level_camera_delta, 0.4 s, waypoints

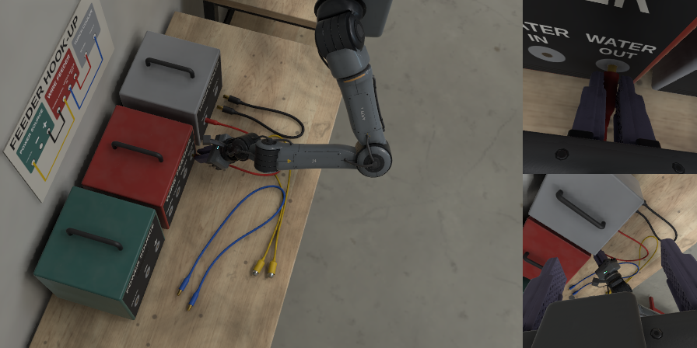R -177 1361 1209, -3 99 -13, 85 9 52, 94. L -143 1823 881, -67 71 20, 28 0 96, 14. Base. Camera 1913, 2 91 41, 100 -2 0

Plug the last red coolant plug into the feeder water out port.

R499500500 L488498505500500501486 B500500500
